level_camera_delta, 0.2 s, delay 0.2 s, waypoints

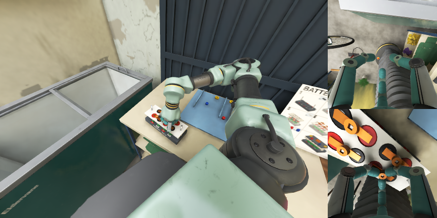R 27 492 334, -6 100 -4, 83 3 -56, 15, tips 0 -15 131, 14 7 131, -14 7 132. L -484 326 13, 0 100 -1, -5 1 100, 39, tips 0 28 147, 24 -14 147, -24 -14 147. Base. Head -37 47. Camera 1390, 0 73 68, 100 0 0

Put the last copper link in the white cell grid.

R500501500500500500502t500498500i501501500m499501500 L500500500500500500499t500500500i500500500m500500500 B500500500 E501500
